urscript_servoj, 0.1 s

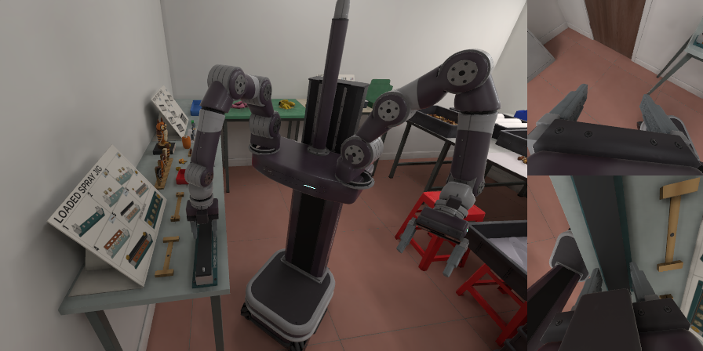R joints -6 30 31 94 -1 25 -38, 438 -150 59, 0 -1 -100, 70 -71 0, 52. L joints 82 22 14 131 76 50 7, 261 435 182, 73 -13 -67, -29 -95 -13, 94. Torso joints 708. Base. Camera 844 345 650, -71 -48 -51, -58 81 4
servoj([-0.1044, 0.5282, 0.5391, 1.6441, -0.0152, 0.4335, -0.6620]) # right
rq_move(113) # right
servoj([1.4391, 0.3777, 0.2480, 2.2837, 1.3314, 0.8742, 0.1216]) # left
rq_move(0) # left
set_torso([0.708])
set_base([0.000, 0.000, 0.0000])

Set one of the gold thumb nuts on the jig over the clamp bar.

servoj([-0.1023, 0.4975, 0.5290, 1.6599, -0.0164, 0.4591, -0.6543]) # right
servoj([1.4402, 0.3778, 0.2481, 2.2837, 1.3307, 0.8747, 0.1210]) # left
set_base([0.000, 0.000, -0.0001])
